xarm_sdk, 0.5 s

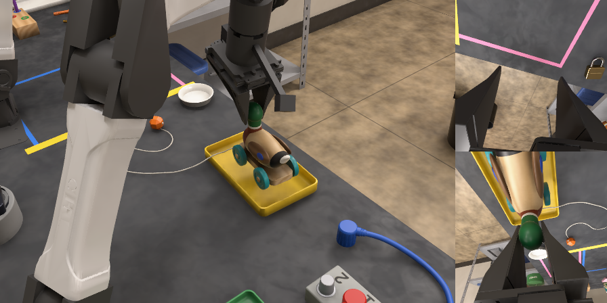R 424 -98 124, -1 24 -97, -100 -3 0, 26. L 370 382 147, 4 -1 -100, -25 97 -2, 75. Camera 109 -657 578, 33 70 -64, 89 -46 -4
right.set_servo_cartesian([424.0, -97.7, 123.6, -179.9, 13.7, -88.1])
right.set_gripper_position(299)
left.set_servo_cartesian([369.5, 381.9, 146.8, -178.8, 1.9, -165.4])
left.set_gripper_position(850)

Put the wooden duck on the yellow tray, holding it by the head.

right.set_servo_cartesian([424.4, -96.4, 113.9, -180.2, 14.0, -87.3])
right.set_gripper_position(186)
left.set_servo_cartesian([369.6, 382.0, 146.8, -178.8, 1.8, -165.4])
